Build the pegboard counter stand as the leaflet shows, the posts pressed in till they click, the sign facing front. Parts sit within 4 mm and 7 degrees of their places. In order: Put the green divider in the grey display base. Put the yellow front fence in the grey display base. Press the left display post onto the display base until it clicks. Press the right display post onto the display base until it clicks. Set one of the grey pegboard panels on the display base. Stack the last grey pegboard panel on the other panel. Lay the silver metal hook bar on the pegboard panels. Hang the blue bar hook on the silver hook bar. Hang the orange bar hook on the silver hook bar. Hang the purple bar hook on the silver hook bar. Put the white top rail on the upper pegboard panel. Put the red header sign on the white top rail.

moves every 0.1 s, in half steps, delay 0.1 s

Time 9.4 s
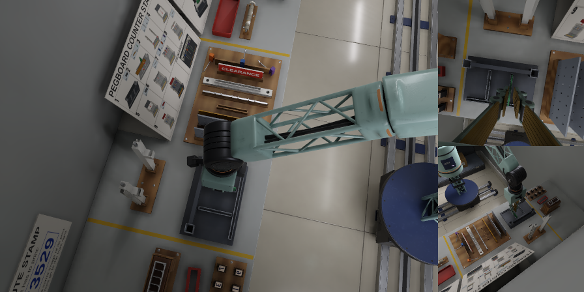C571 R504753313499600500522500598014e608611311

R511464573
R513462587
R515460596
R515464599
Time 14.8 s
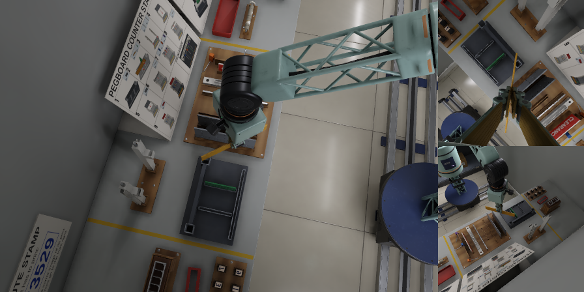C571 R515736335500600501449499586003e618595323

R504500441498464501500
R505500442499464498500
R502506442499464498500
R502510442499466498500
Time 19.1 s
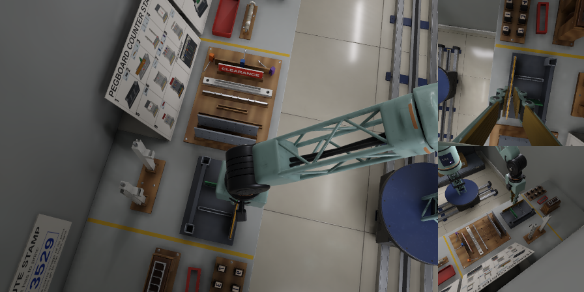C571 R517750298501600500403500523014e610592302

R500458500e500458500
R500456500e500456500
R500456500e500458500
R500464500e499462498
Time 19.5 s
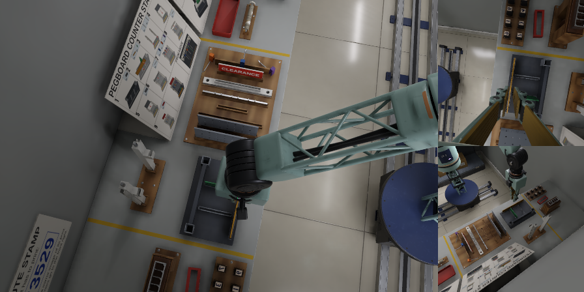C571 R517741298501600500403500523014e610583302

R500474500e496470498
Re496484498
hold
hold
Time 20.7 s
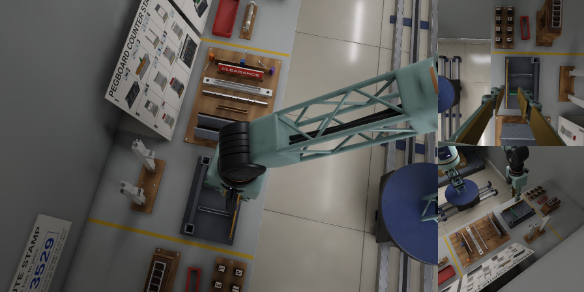C571 R510733301499600495408501539045e608581307

R453476523490534506500
R453474523491534508500
R452474524489536509500
R453472523491536511500
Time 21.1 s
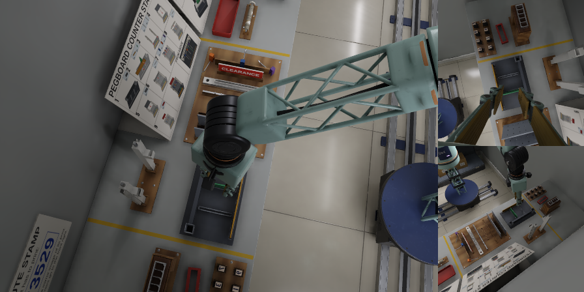C571 R499726306492599489424501565045e608583313

R452474524491534511500
R450474522492534512500
R452474524494534511500
R453474523495534512500
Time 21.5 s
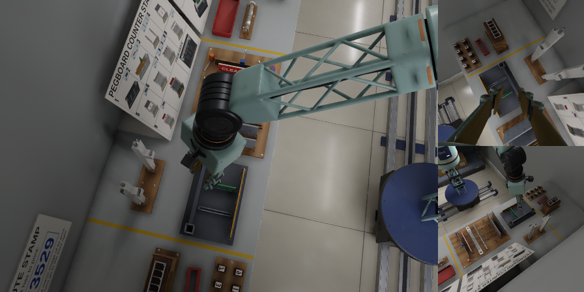C571 R488721311482598487444501583045e608583317

R452474524495536512500
R453474523495536512500
R453474523496534514500
R452474524499534514500
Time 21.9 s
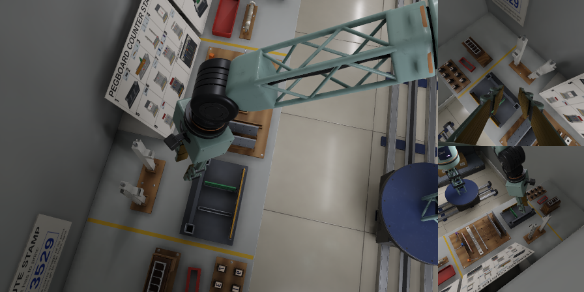C571 R479716316473596488465501594045e608583319

R452474524499536514500
R452476524499536514500
R453476523501534513500
R453474523502534514500
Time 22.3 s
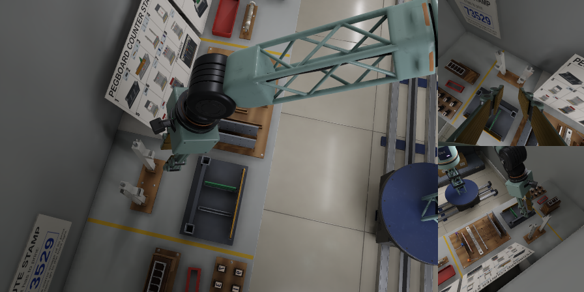C571 R467709322462592496494501600045e608584318

R453476523502534514500
R456478520503532513500
R464486516505526512500
R474496510505520509500
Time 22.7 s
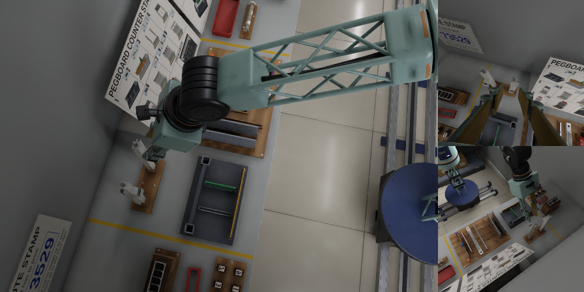C571 R458705326455589507517501599045e606586316

R487508506502512506500
R494518502503504503500
R498514501
R500506500
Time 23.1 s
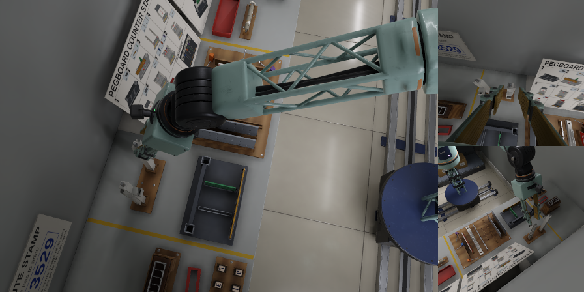C571 R456707327454588510522501598045e605589314

hold
hold
R494512502
R487524503
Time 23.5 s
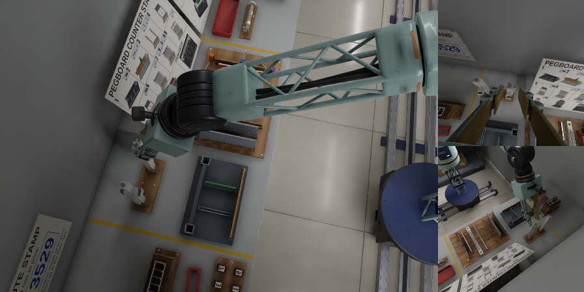C571 R456707327454588510522500598045e605589314

R481536506501498502500
R480538504
R480536504
R480538504
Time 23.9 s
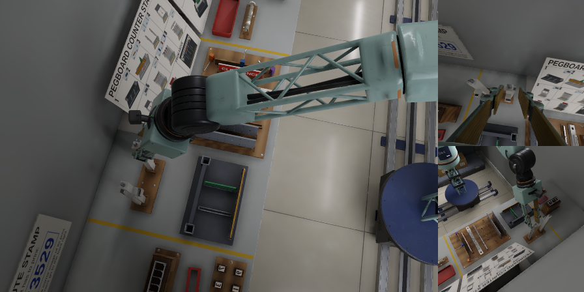C571 R452716328454588510521500598045e601598315

R483534505
R487526503
R491512502
hold
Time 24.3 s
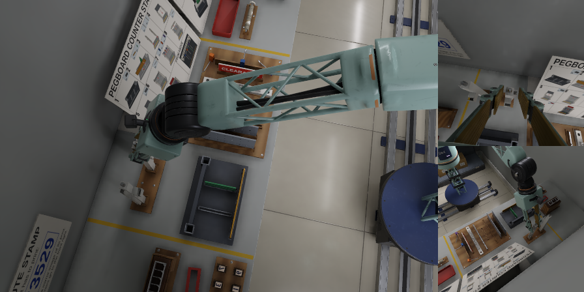C571 R449722329454588510521500598045e599605316

hold
R502500499500500500460
R502502499500500500460
R500500500500500500460
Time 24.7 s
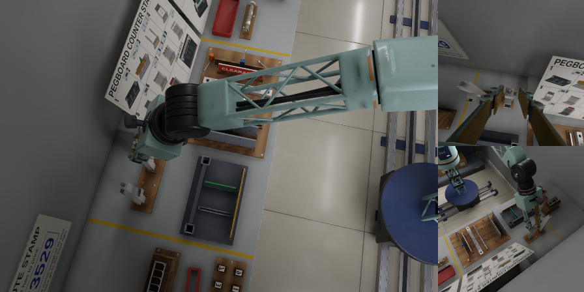C571 R449722329453588510521500598045e599605315

hold
R500500500500500500465
hold
hold
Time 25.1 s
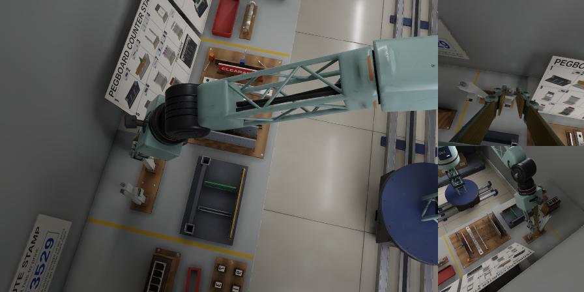C571 R449721329453588510521500598028e599604315

hold
R500488500
R500472500
R500456500
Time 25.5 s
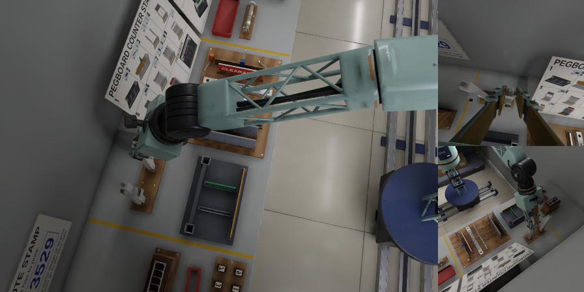C571 R449717329453588510521500598028e599603315

R500454500
R500458497
R505464490
R517478474
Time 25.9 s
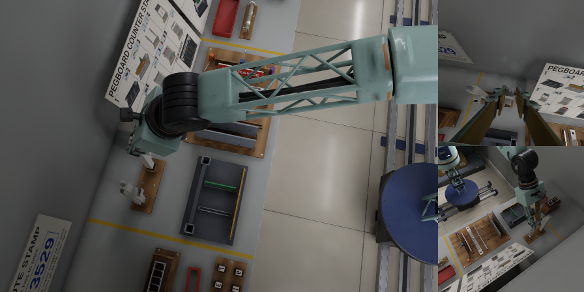C571 R450709327453588510521500598028e601598315

R531488454
R543492433502502499500
R552492420
R555494414
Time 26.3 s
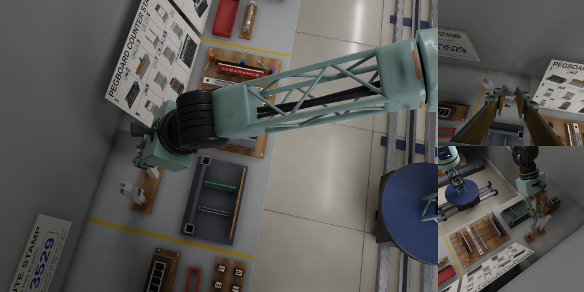C571 R459708312452587511522500598028e606586307

R557494413
R557494413499502496500
R555494411
R555494414
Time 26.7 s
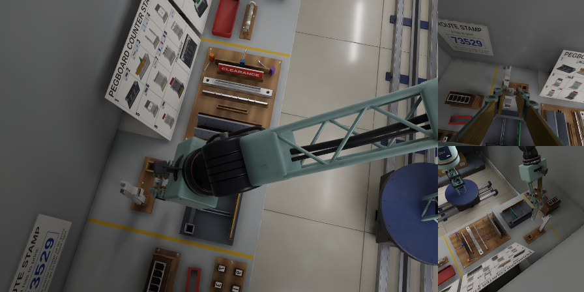C571 R470707296452587511522500597028e613574296

R552498420
R544502432
R534504448
R519510470499500498500
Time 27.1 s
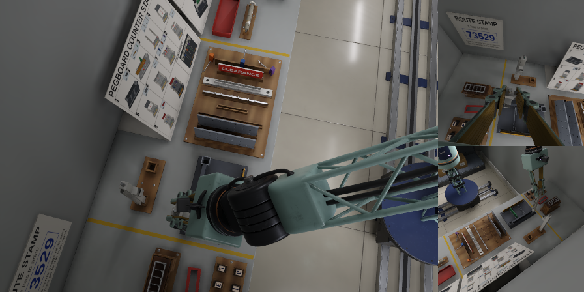C571 R480707280452587512523499597028e618568287

R508516488
R500516497
hold
hold
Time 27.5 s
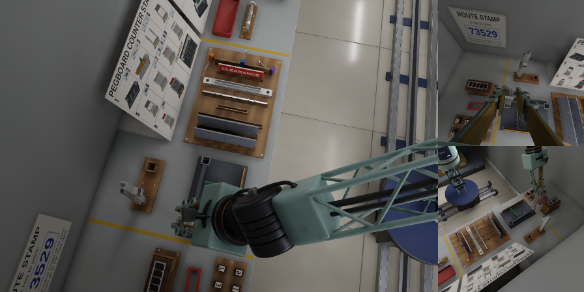C571 R481709279453587511523500597028e617569286

hold
hold
R500504500
R498508501
R498512501
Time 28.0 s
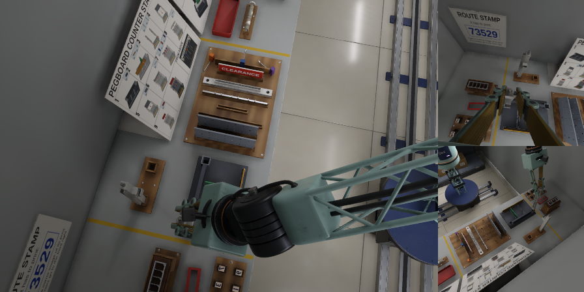C571 R481710279453588511523500597028e617570286

R500512500
R500510500
R500510500
R500512500
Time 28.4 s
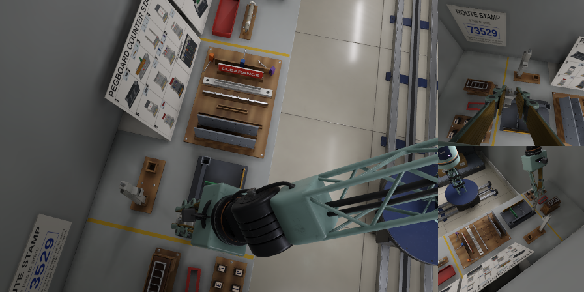C571 R481712279453587511522500597028e616571286

R500512500
hold
hold
hold
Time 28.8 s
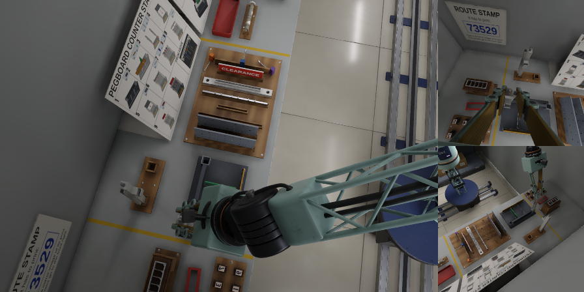C571 R481714279453588511522500597028e616572286

R500510500
R500522500
R500526500
R500520500
